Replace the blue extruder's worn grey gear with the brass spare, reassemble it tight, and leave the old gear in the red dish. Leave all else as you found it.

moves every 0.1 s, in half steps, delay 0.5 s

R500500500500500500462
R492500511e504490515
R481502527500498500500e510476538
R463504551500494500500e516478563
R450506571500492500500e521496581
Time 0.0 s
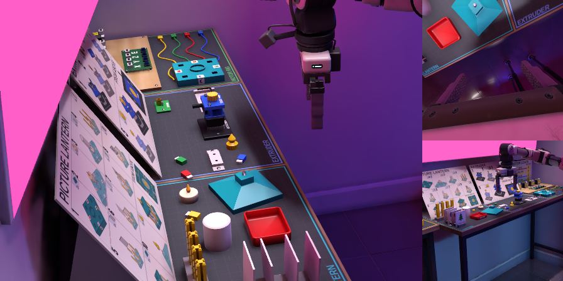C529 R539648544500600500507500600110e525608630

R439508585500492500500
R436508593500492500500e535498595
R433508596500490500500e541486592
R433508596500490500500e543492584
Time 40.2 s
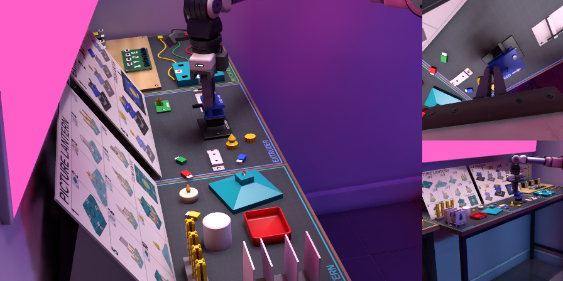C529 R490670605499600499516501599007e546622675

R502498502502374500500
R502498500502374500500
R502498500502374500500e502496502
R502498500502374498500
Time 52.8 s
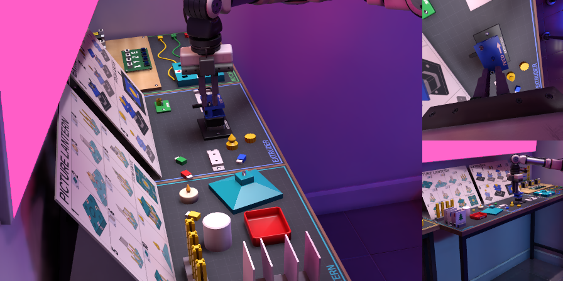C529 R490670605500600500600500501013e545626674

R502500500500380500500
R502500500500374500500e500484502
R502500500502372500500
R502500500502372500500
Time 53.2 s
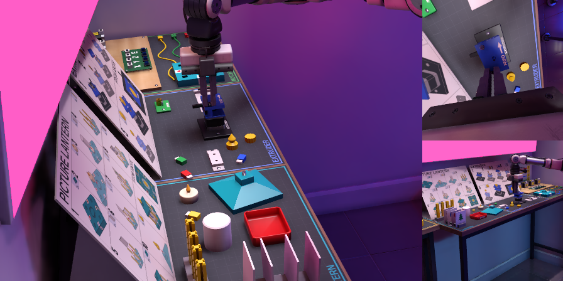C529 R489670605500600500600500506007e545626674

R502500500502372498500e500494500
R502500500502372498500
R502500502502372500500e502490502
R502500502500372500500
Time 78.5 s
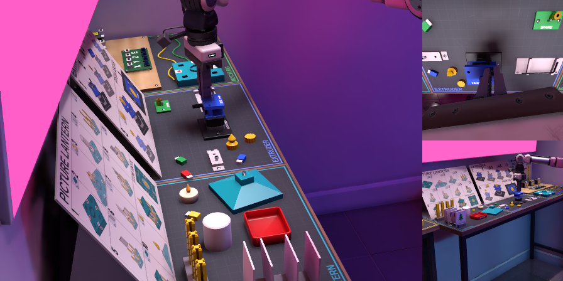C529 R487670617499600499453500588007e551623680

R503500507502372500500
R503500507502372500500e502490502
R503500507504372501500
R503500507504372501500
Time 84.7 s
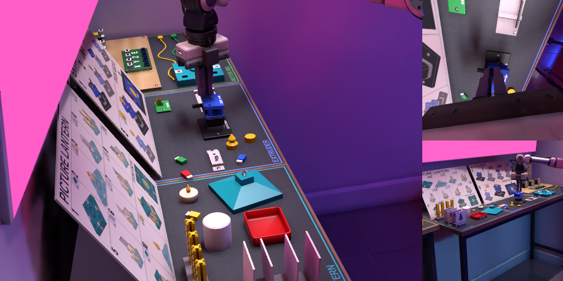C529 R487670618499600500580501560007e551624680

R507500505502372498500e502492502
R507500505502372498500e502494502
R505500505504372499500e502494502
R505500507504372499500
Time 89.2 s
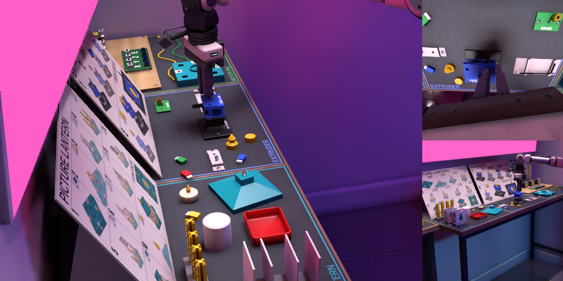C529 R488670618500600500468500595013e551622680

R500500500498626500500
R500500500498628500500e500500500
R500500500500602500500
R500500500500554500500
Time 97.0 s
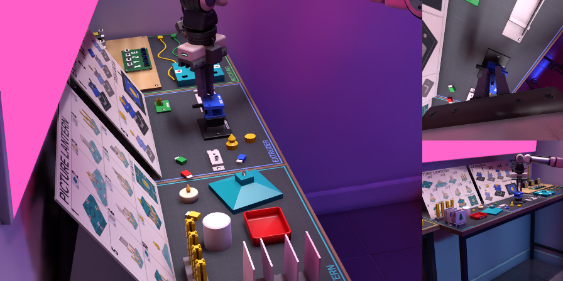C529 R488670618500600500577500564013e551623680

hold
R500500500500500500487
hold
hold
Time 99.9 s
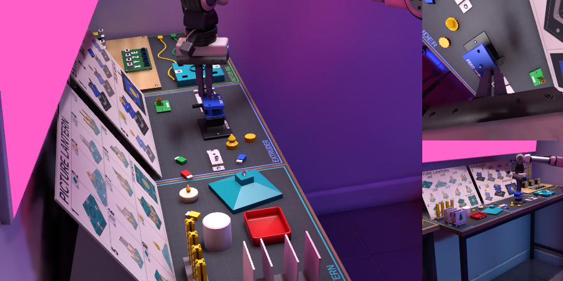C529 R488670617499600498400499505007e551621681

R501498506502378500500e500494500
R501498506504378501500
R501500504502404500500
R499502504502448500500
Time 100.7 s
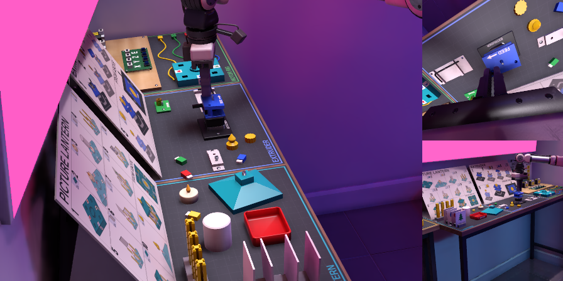C529 R488669618500600499504499400007e551620681

R500480502
R500472502
R501472496e498480500
R502474476500502500500e491480490
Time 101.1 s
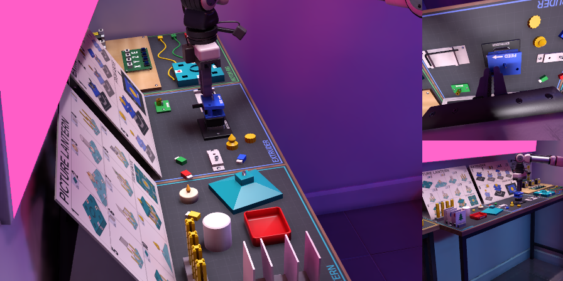C529 R488670618500600500526500404007e551620681

R504478450500504500500e476486476
R506488418500506500500e461494457
R507504396500506500500e452500445
R509512384500506500500e448500435
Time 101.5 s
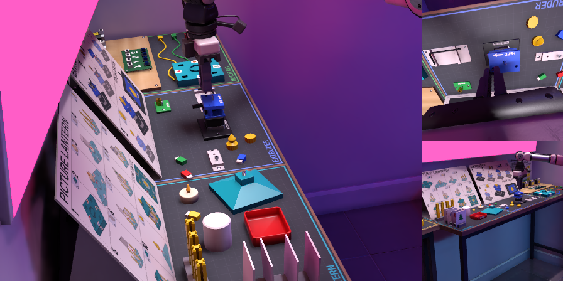C529 R488666618500600500526500403007e551619681

R509514384498506500500e449504431
R508528392498506500500e455510432
R507546408500506500500
R506566442500506500500
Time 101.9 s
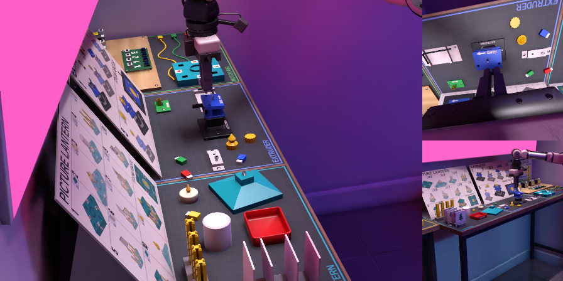C529 R489662606500600500523500403007e547616676

R502572474
R499562496498504502500
R500544500
R500524502e502506502
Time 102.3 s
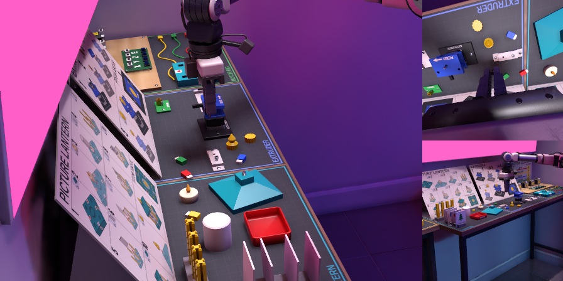C529 R490667584500600500519500402007e537616662

R500514502
hold
hold
hold
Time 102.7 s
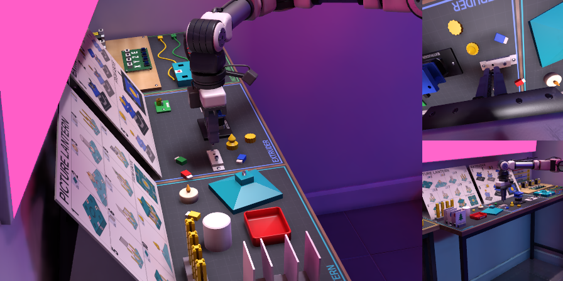C529 R491680579500600500516500401007e534623657

R500506500
R500514500
R500518500
R500514500
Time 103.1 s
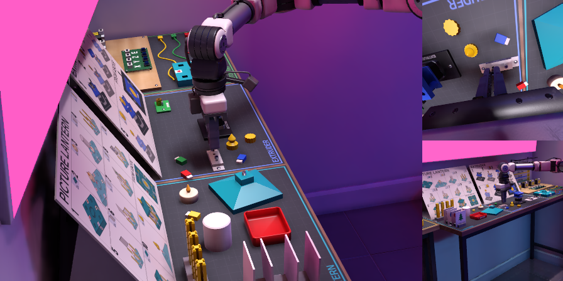C529 R491682579500600500516500401007e534625658

R500512500
R500508500
hold
R500502500
hold
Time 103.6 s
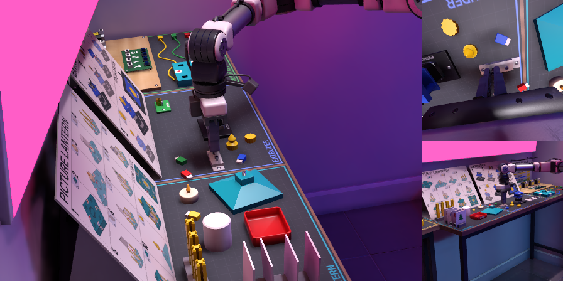C529 R491684579500600500516500401007e534626657

hold
R500502500500500500510
R500502500500500500506
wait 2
R500492500
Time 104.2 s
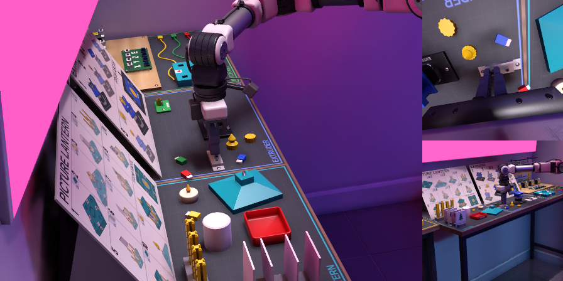C529 R491686579500600499516500401007e534627657

R500480500
R500476500
hold
hold
R500500500
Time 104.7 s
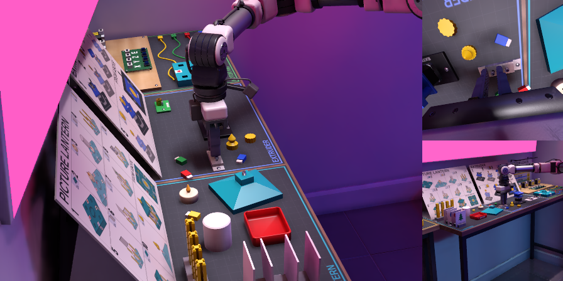C529 R491686579500600499516500401017e534627657

hold
hold
hold
R500490500500518500540
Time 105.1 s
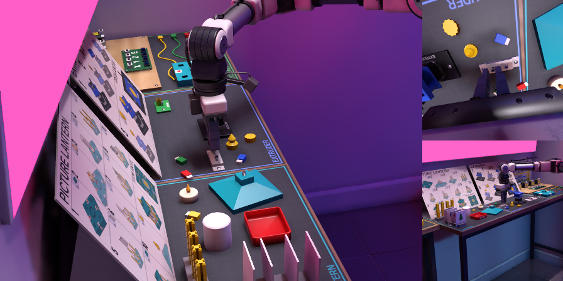C529 R491683579500600499516500401013e534625658

R500478500500538500540
R500464500500560500540e498480500
R500458500500576498540e498476500
R499454506500588498540e500478502
R500458512500594500531e503484507
R500466526500596500500e509488518
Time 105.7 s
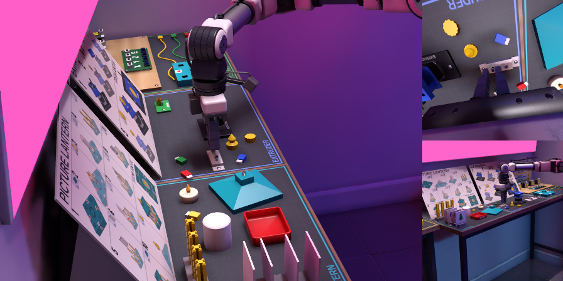C529 R491682579500600500512500401013e534625658

R502474537500596500500e515488529
R500482547500596500500e519492534
R500484551500596500500e521496534
R500484551500594500500e522492536
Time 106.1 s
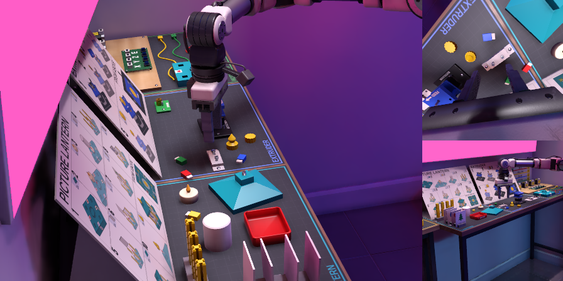C529 R491674579500600500464500407053e534621658

R502486551500594498500e523490534
R501486553500596498500
R499482553500596500500
R502486551500596500500e525496533
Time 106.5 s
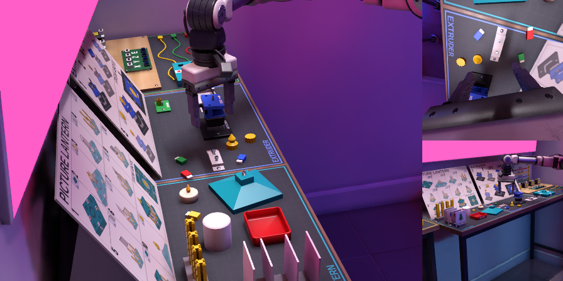C529 R491668586500600500414500449078e537619663

R500486551500596500500e525492531
R500486551500596500500e525492531
R500488549500594500500e528494529
R500500536500588500500e519500521
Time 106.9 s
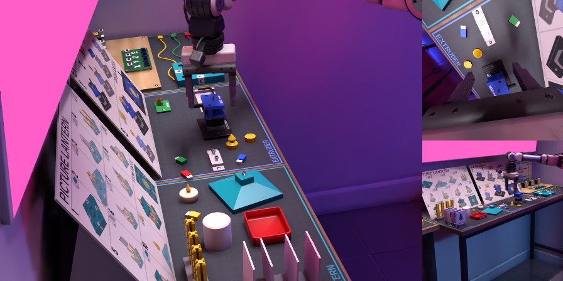C529 R491665596500600500401500512078e541618669

R500514522500578500500e514504514
R500522510500558500500e507506509
R499522504500540500500
R500516500500520500500
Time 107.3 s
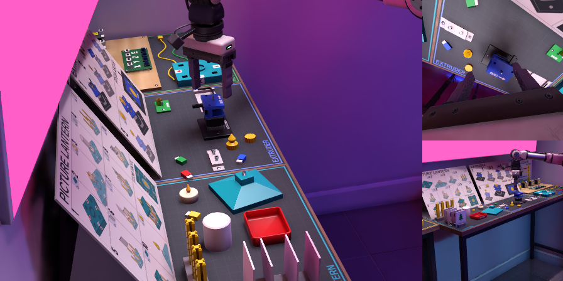C529 R491662606500600500429500571078e547617676

R500514498
hold
hold
hold
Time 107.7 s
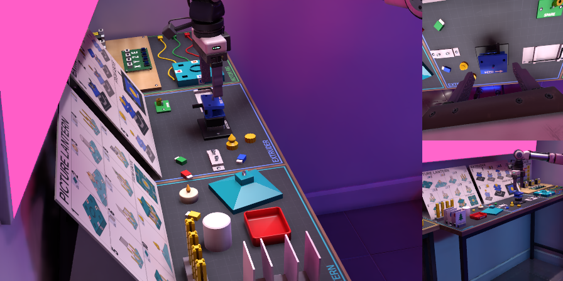C529 R491664612500600500476500597078e550617679

R500512502500502500500
R500524502500504500500
R500530502
R498524500
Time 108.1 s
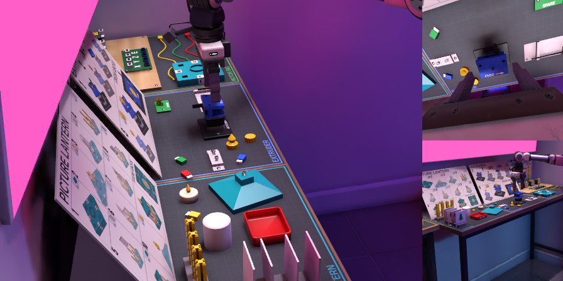C529 R491667612500600500484500599078e550618679

R500516500
R500510500
R500504500
hold
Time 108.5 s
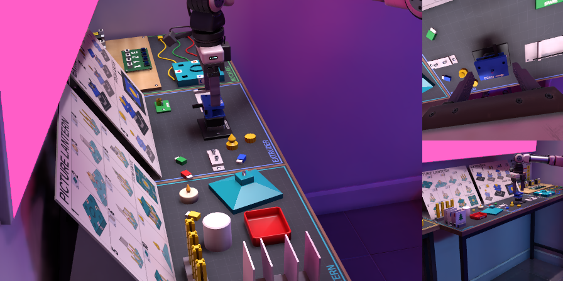C529 R491670612500600500486500599078e550620679

hold
R500500500500500500460
R500500500500500500460
R500500500500500500460
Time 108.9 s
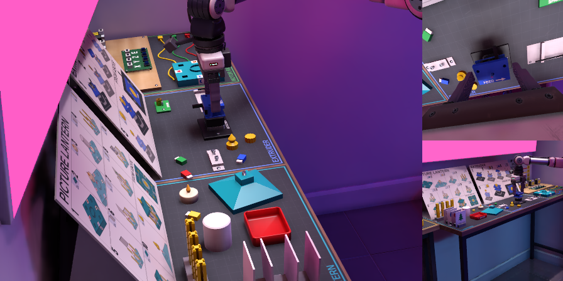C529 R491673612500600500486500599078e550622679

R500500500500500500460
R500500500500500500460
R500500500500500500490
R500494500500500500490
R500482500500500500490
R500472500
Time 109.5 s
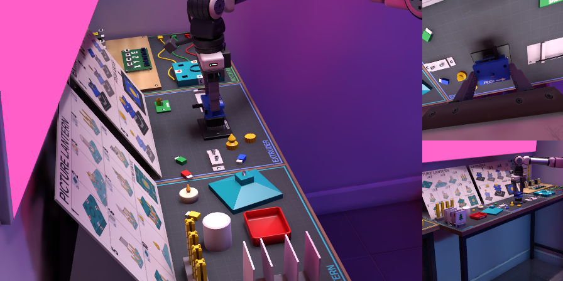C529 R491673612500600500486500599063e550622679

R500470500
R506472503e502482502
R515474509e510480514
R537488520
R563510535
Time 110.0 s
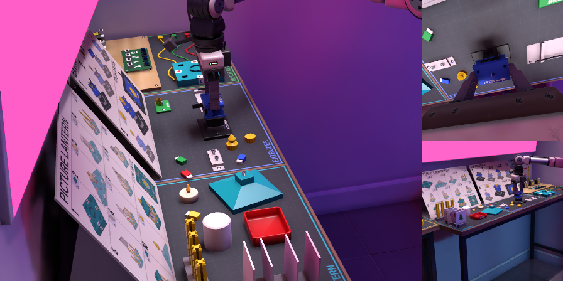C529 R491671612500600500486500599063e550621679

R574542541498498498500
R569570538
R547586524500498498500e546542530
R522586512e524536512
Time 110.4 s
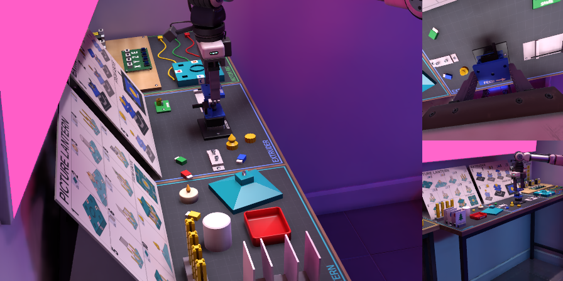C529 R492666613500600500486500599063e551618680

R506570503e508528501
R500552500
R498532500
R500520500
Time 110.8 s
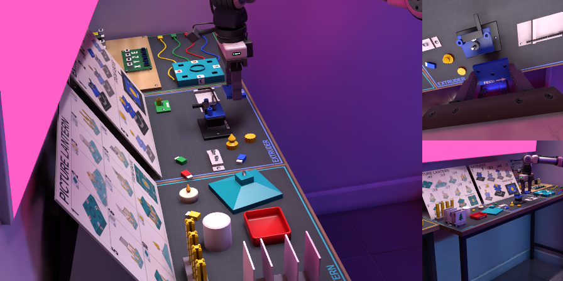C529 R505672619500600499485501599063e562623689

R500510500
hold
hold
R500506500498500500511
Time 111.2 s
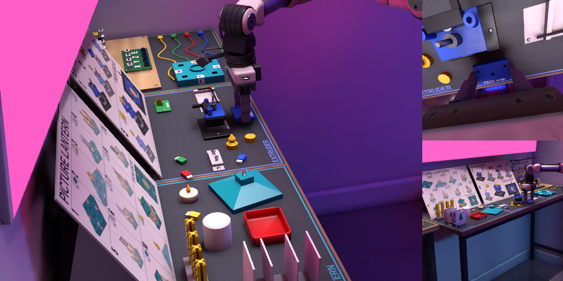C529 R508687621500600500485500599063e565630690

hold
hold
hold
hold
hold
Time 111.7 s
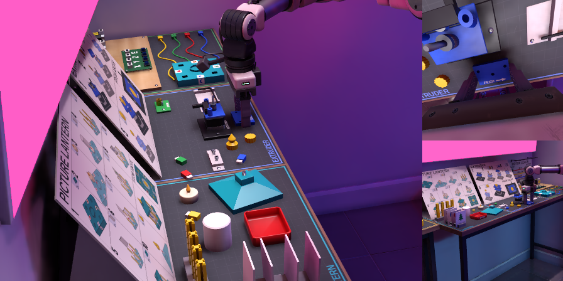C529 R508689621500600500485500599063e565631690

R500496498
R500484498
R500478500
R500484500
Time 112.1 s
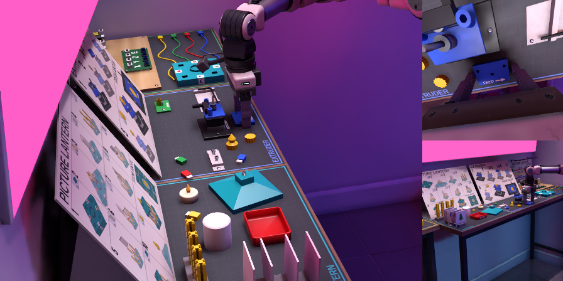C529 R508689621500600500485500599074e565631690

hold
hold
hold
R500480500500500500460
R498460500500500500460
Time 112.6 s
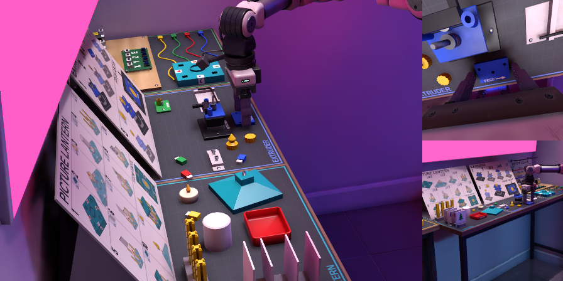C529 R508687621500600500485500599074e565630690

R487438494500500502460
R474430486e470458483
R454426472500500500460
R441432464500500498471
